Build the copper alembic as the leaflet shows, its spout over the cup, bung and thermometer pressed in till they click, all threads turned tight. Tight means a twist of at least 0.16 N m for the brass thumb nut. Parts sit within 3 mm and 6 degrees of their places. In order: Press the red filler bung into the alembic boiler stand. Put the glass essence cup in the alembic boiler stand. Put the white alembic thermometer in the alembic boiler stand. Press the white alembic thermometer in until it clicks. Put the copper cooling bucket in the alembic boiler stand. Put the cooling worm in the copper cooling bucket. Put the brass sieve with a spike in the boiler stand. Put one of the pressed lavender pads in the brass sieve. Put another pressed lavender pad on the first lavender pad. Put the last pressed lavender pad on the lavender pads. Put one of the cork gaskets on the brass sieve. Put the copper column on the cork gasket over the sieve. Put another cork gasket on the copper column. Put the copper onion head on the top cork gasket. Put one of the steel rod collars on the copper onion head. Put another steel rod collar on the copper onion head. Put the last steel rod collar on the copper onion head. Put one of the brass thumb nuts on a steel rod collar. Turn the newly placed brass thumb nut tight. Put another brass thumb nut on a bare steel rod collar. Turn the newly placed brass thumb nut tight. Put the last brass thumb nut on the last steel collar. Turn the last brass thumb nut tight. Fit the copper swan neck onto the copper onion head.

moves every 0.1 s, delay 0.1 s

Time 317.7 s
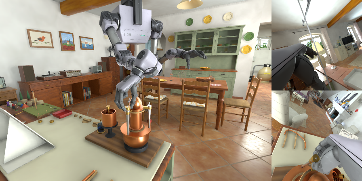C514 R491554384500600499404500471021t511528624i522564625m505564625r489540559l473538553e484498468 L602512482509571430453565560096t515512623i526395624m505394625r484394622l460398603e544520594

R499498500501521500500t500499500i500501500m500500499l500500501
R499500501501506500500i500501500
Rt500498500i500503500m500502500
Rt500496500i500504500m500504500
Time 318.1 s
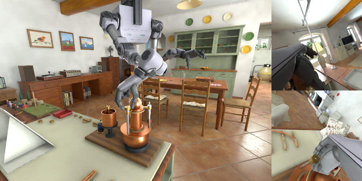C514 R490553385500600499401500489024t511527624i522566626m505565624r489540559l473538554e486492463 L602512482508571430453565560096t515512623i526395624m505394625r484394622l460398603e544520594

Rm500503500
R500500500500495500500t502498500i500502500m500502500r500500503l500500502
R501500499500476499500t503500500m500501501r500500505l500500504
R501500499501456499500t503501500m500501501r500500505l500500504
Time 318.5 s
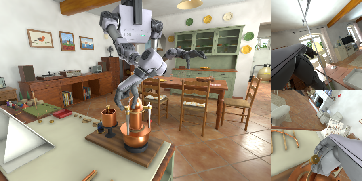C514 R491553384501600500403500475031t512523624i523570626m505568625r489540562l473538556e484497466 L602512482508571430453565560096t515512623i526395624m505394625r484394622l460398603e544520594

R500501501501444500500t502501500l500500503
R500500500500439500500r500500502
R500500501499437500500
R499500501499439500500t501500500
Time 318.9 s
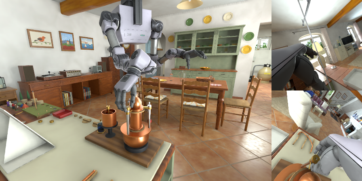C514 R491553384500600502454501411030t514524624i523570626m505569625r489540565l473538559e473512482 L602512482508571430453565560096t515512623i526395624m505394625r484394622l460398603e544520594

R500500500499439499500
R500499499499437499500
R500499500499437499500
R500499500500437499500
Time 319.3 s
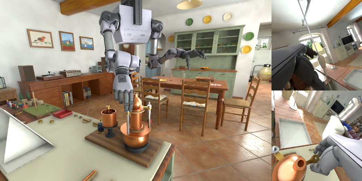C514 R491554385498600500539501408030t515524624i523570626m505569625r489540566l473538559e456516482 L602512482508571430453565560096t515512623i526395624m505394625r484394622l460398603e544520594

R500499500501438499500
R500498499501439499500t500501500i500498500m500499500
R500499499501438498500t500505500i499494500m500495500
R500499500501440498500
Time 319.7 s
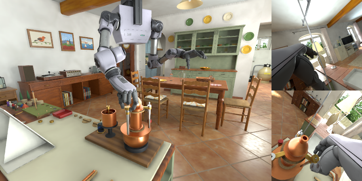C514 R490554385498600500592502461029t515525624i522569626m505568625r489540566l473538559e448510472 L602512482508571430453565560096t515512623i526395624m505394625r484394622l460398603e544520594

R500497500501459498500t500504500i499494500m500495500
Rt500499500i500498500m500495500
R500500501501497499500m500495500
Rt500504499i500496499m500499499
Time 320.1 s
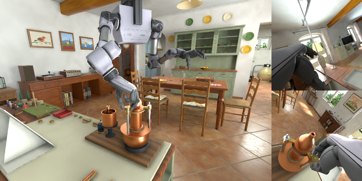C514 R491553385500600500600500507023t515526625i522565626m505562626r489540566l473538559e451500458 L602512482508571430453565560096t515512623i526395624m505394625r484394622l460398603e544520594

Rt501512497i499493498m500497498r500500499l500500499
Rt501518495i499490497m500495497r500500497l500500497
R500500501t503526491i499485495m500489495
R500500501501500501500t505535485i498480492m500484492r500500497
Rt505535485i498479492m500484492r500500497l500500498
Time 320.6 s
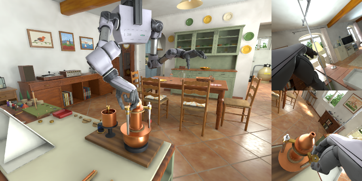C514 R490553385500600500600500507019t514529624i522564626m505562625r489540563l473538556e451500458 L602512482508571430453565560096t515512623i526395624m505394625r484394622l460398603e544520594

R500500501t506539482i498477491m500482491l500500498
Rt507543478i498475490m500480490r500500497l500500498
Rt508544476i498474489m500479489l500501498
R500500501500501500500i498475489r500501497l500501498
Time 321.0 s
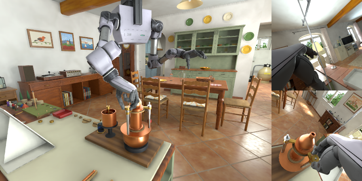C514 R490553385500600501600500507017t513530624i522563626m505561625r489540559l473538554e451500458 L602512482508571430453565560096t515512623i526395624m505394625r484394622l460398603e544520594

R500500501500507500500t509544476l500501498
R500500501500514500500r500501498l500501498
R500500501500519500500
R500500501500520500500
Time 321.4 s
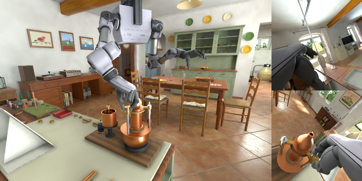C514 R490553385500600501600500491017t511530623i522563626m505561625r488542557l472539551e449503462 L602512482508571430453565560096t515512623i526395624m505394625r484394622l460398603e544520594

R500500501500520500500r500502499l500501499
R500500501500520500500
R500500500500520500500t515543477i498475489
R500500500500520500500
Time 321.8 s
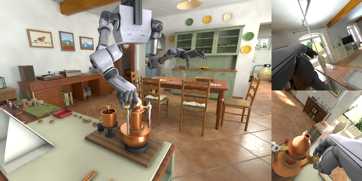C514 R491553385500600501593500464016t507531623i522561625m505562625r488543556l472540550e447508468 L602512482508571430453565560096t515512623i526395624m505394625r484394622l460398603e544520594

R500500500499516500500t518544476
R500500500500494500500
Rt519544475
hold
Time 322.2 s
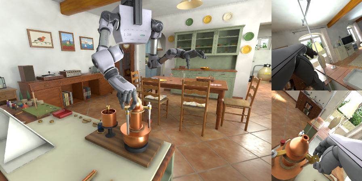C514 R490553385500600501592500462016t509530623i522562625m505561624r488543556l472540550e447509470 L602512482508571430453565560096t515512623i526395624m505394625r484394622l460398603e544520594

hold
hold
Rt511527490i499485495m500488495
R500499501499501500500t501503500i500499500m500499500
Rt500499500i500501500m500501500
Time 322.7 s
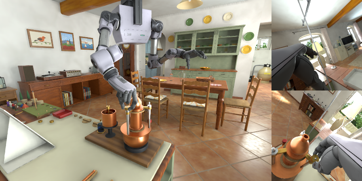C514 R490553385500600501593500463017t510530624i522562626m505561625r488543556l472540550e447508469 L602512482508571430453565560096t515512623i526395624m505394625r484394622l460398603e544520594

hold
R500500500t501500499i500500499m500500499
Ri500501499m500500499
Rt501497500i500504500m500503500
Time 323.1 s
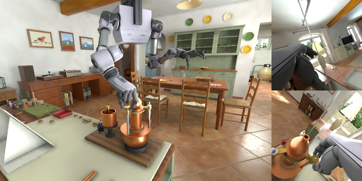C514 R491553385500600500593500462021t509527624i522564626m505563625r488543556l472540550e446508469 L602512482508571430453565560096t515512623i526395624m505394625r484394622l460398603e544520594

Rt504494500i501507500m500508500r500498504l500498504
Rt505495501m500508500r500497506l501497505
R500493500t504498501i500502500m500504500r500497507l501498506
R500481500t502501501m500500501r500499506l500499505
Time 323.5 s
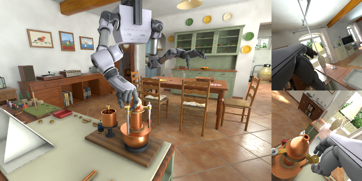C514 R491553385500600500593500462033t512522624i523570625m505570625r488541559l473538554e446508469 L602512482508571430453565560096t515512623i526395624m505394625r484394622l460398603e544520594

R489475495500502501500t501502500r500500504
R473476489500506501500m500499500l500500502
R458483485500510500500r500500501
R450490484501512499500t501500500r500500501l500500501
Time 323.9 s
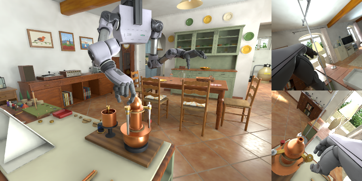C514 R484544382499600500590500457031t514524624i523570625m505570625r489540565l473537559e438506467 L602512482508571430453565560096t515512623i526395624m505394625r484394622l460398603e544520594

R445496485501514500500
R445500488500515500500
R445502491499516500500
R445503493500517500500
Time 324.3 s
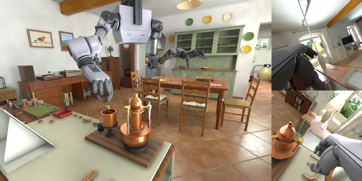C514 R461542376500600500580500439031t515524624i523570625m505570625r489540566l473537559e420502468 L602512482508571430453565560096t515512623i526395624m505394625r484394622l460398603e544520594

R445503495500518500500
R446504497500519500500
R447506501500519500500
R449507503500519500500t500499500i500501500m500501500
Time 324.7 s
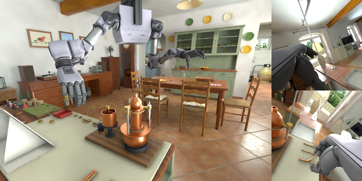C514 R438544375500600501561501421031t515524624i523570625m505570625r489540566l473537559e403495473 L602512482508571430453565560096t515512623i526395624m505394625r484394622l460398603e544520594

R450507506500519500500
R452508508499519501500
R453509511499519501500
R454509514500519500500
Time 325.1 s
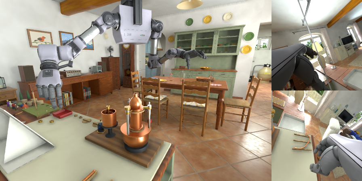C514 R417547378500600500537500407033t515523624i523571625m505571625r489540566l473537559e389488480 L602512482508571430453565560096t515512623i526395624m505394625r484394622l460398603e544520594

R456509515500519500500
R458510517500519500500
R460511520500520500500
R460511522500520500500m500501500
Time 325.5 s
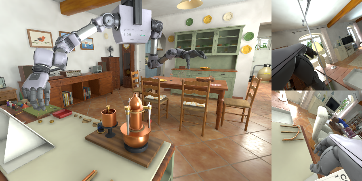C514 R399551385500600500510500401033t515523624i523571625m505571625r489540566l473537560e379477486 L602512482508571430453565560096t515512623i526395624m505394625r484394622l460398603e544520594

R462512523500519500500
R464512525500519500500
R466512527500519500500
R467512528500519500500t500499500i500501500
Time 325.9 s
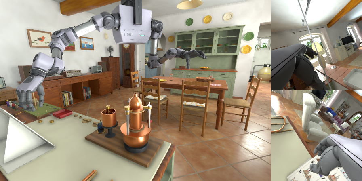C514 R383556395500600500483500402033t515523624i523571625m505572625r489540566l473537560e372467491 L602512482508571430453565560096t515512623i526395624m505394625r484394622l460398603e544520594

R468513530500520500500
R470514532500520499500
R471514534500520499500
R471515537500520500500t500499500
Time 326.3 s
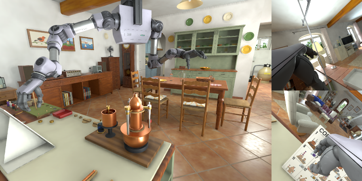C514 R370561408500600500456500410035t515522624i523572625m505572625r489540566l473537560e369460493 L602512482508571430453565560096t515512623i526395624m505394625r484394622l460398603e544520594

R473516539500520500500
R475517541501520500500
R477518542501519500500
R478518543500519500500
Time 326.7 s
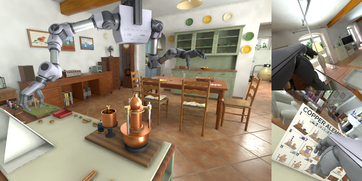C514 R359568424500600500433500426035t515521624i523572625m505572625r489540566l473537560e367461500 L602512482508571430453565560096t515512623i526395624m505394625r484394622l460398603e544520594

R479520546500519500500
R480522548500519500500
R483524548500518500500
R485525548500517500500
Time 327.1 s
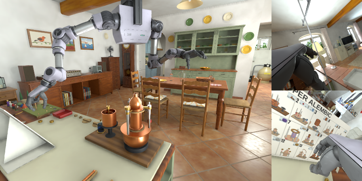C514 R351577444500600500415500447035t515521624i523572625m505572625r489540566l473537560e368468512 L602512482508571430453565560096t515512623i526395624m505394625r484394622l460398603e544520594

R487527549501516500500
R490529547501514500500
R492534542500513500500
R495538534500511500500
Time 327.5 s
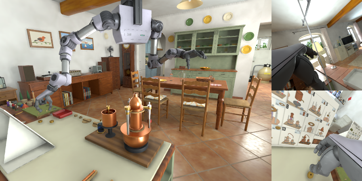C514 R346588464501600500406501467035t515521624i523572625m505572625r489540566l473537560e374479526 L602512482508571430453565560096t515512623i526395624m505394625r484394622l460398603e544520594

R497536522500508500500
R499530511500504501500
R500520503500502501500
hold
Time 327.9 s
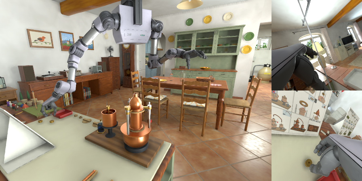C514 R345602472500600500403500477035t515521624i523572625m505572625r489540566l473537560e384493529 L602512482509571430453565560096t515512623i526395624m505394625r484394622l460398603e544520594

hold
R499499500
hold
R500506499
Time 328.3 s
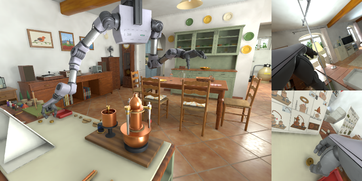C514 R345603472500600500403500477035t515521624i523572625m505572625r489540566l473537560e384493529 L602512482508571430453565560096t515512623i526395624m505394625r484394622l460398603e544520594

R499515499
R500520499
R500520499
R500513500
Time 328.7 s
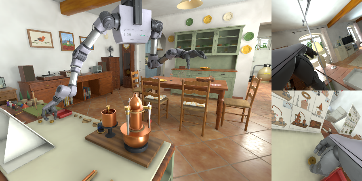C514 R345609471500600500403500477035t515521624i523572625m505572625r489540566l473537560e391500526 L602512482508571430453565560096t515512623i526395624m505394625r484394622l460398603e544520594

R500506500
hold
Ri500499500
Rt500503500i500496500m500496500
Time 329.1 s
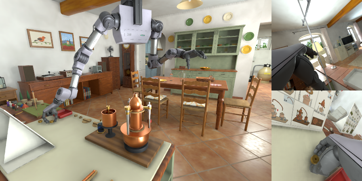C514 R345612471500600500403500477035t515521624i523572625m505572625r489540566l473537560e392502525 L602512482508571430453565560096t515512623i526395624m505394625r484394622l460398603e544520594

Rt500505500i499495500m500495500
Ri499494500m500495500
Rt500504500i499494500m500495500
Rt500503500i499494500m500495500
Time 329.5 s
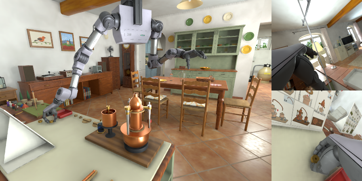C514 R345612471500600500403500477024t515526624i522565626m505566625r489540566l473537560e392502525 L602512482508571430453565560096t515512623i526395624m505394625r484394622l460398603e544520594

Rt500504500i499494500m500495500
Rt500499500i500500499m500495500
Rt501504499i500497499m500499499
Rt501509498i500496499m500498499r500500498l500501498
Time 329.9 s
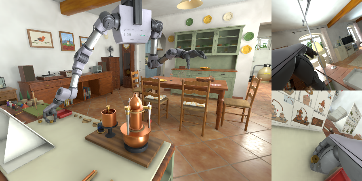C514 R345612471500600500403500477022t515525625i522563625m505562626r489540566l473537560e392502525 L602512482508571430453565560096t515512623i526395624m505394625r484394622l460398603e544520594

Rt501512497i500494499m500498498r500500497l500500497
Rt501509498i500495499
Rt501509498i500494498m500496498r500500497l500500498
Rr500500497l500500498
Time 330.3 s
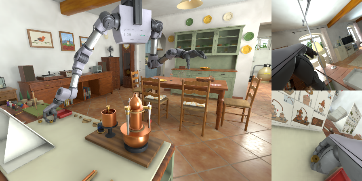C514 R345612471500600500403500477021t515527624i522562626m505563625r489540563l473538556e392502525 L602512482508571430453565560096t515512623i526395624m505394625r484394622l460398603e544520594

Rl500500498
Rt501510498r500500497l500500498
R500493500l500501498
R500481500r500501497l500501498
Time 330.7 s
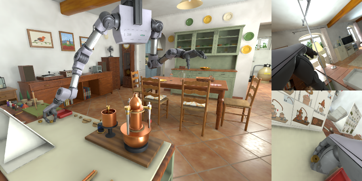C514 R345611471500600500403500477020t515527624i522562625m505563625r489540559l473538554e391501525 L602512482508571430453565560096t515512623i526395624m505394625r484394622l460398603e544520594

R504473493502494499500l500501498
R512472481505486498500r500501498l500501498
R522477472508479497500t502512497i499493498m500495498r500501499
R527483470509475497500r500501499l500501499
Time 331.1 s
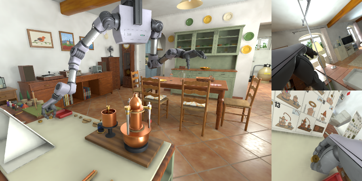C514 R350601465502600506408504461020t515527624i522562625m505563625r488542557l472539551e382491527 L602512482508571430453565560096t515512623i526395624m505394625r484394622l460398603e544520594

R531488471509473497500r500501499l500501499
R531490473508474497500
R532491473508473497500
R533490473508472498500
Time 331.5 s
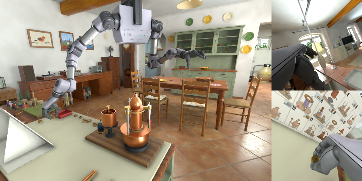C514 R361596455501598518426513434020t515527624i522562625m505563625r488543556l472540551e380489523 L602512482508571430453565560096t515512623i526395624m505394625r484394622l460398603e544520594

R533490474507472498500
R533490476506473498500
R533490477505473499500
R534489477505472499500
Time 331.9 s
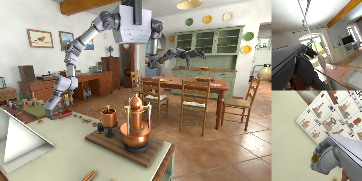C514 R376592444493596527462522410020t515527624i522562625m505563625r488543556l472540551e379488517 L602512482508571430453565560096t515512623i526395624m505394625r484394622l460398603e544520594

R534489479504472498500
R534488480504472498500
R535487481503472499500
R535487482502472499500
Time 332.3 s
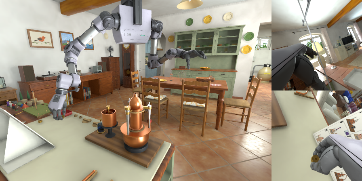C514 R390587435484595528501528404020t515527624i522562625m505563625r488543556l472540551e380489512 L602512482508571430453565560096t515512623i526395624m505394625r484394622l460398603e544520594

R535488484502472498500
R536487485503472498500
R535487487503473498500
R536486489502472497500
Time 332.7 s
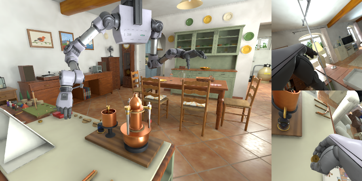C514 R405581428476594523539531413020t515527624i522562625m505563625r488543556l472540551e382491507 L602512482508571430453565560096t515512623i526395624m505394625r484394622l460398603e544520594

R535487493502472496500
R534487495503472496500
R533487498503473495500
R532486501503473495500
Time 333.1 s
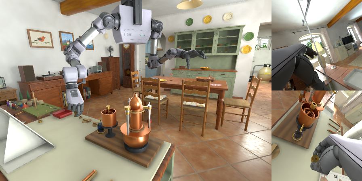C514 R417577426473595516568530434020t515527624i522562625m505563625r488543556l472540551e384493503 L602512482508571430453565560096t515512623i526395624m505394625r484394622l460398603e544520594

R529487505504473495500
R526487506505473494500
R523487509506473494500
R518486511506473494500
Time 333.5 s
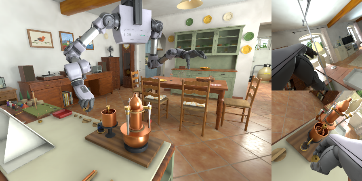C514 R431570428476596511592526471020t515527624i522562625m505563625r488543556l472540551e387494497 L602512482508571430453565560096t515512623i526395624m505394625r484394622l460398603e544520594

R514486513506473494500
R509485513506473494500
R504484513506473495500
R499483512506473495500
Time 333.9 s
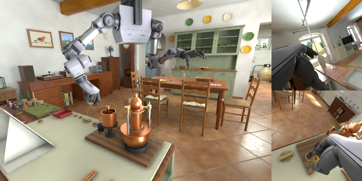C514 R435564433480597510598519511020t515527624i522562625m505563625r488543556l472540551e387492493 L602512482508571430453565560096t515512623i526395624m505394625r484394622l460398603e544520594

R494481510506473495500
R490479508505473495500
R487476504504473494500
R484474501504473494500
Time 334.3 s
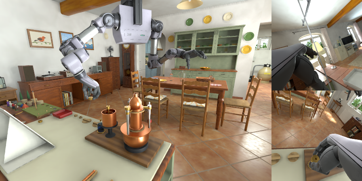C514 R433557437483598509589511545020t515527624i522562625m505563625r488543556l472540551e386488488 L602512482508571430453565560096t515512623i526395624m505394625r484394622l460398603e544520594

R483471497502473494500
R482468493501473493500
R483465490500474493500
R485462487499475492500
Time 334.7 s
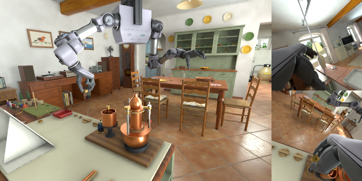C514 R426542434492600505562502579020t515527624i522562625m505563625r488543556l472540551e382477480 L602512482508571430453565560096t515512623i526395624m505394625r484394622l460398603e544520594

R489465487498478493500
R492469488497482494500
R496480492498489496500
R498492497
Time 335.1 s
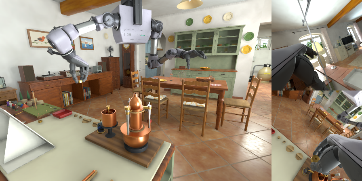C514 R423530429500600500540500592020t515527624i522562625m505563625r488543556l472540551e380468475 L602512482508571430453565560096t515512623i526395624m505394625r484394622l460398603e544520594

hold
R500500500500500500500
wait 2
B500499504
B501497515
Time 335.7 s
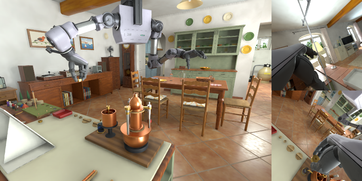C514 R423529429500600500539500592020t515527624i522562625m505563625r488543556l472540551e380468474 L602512482508571430453565560096t515512623i526395624m505394625r484394622l460398603e544520594

B502494530
B503492545
B504489557
B504487566
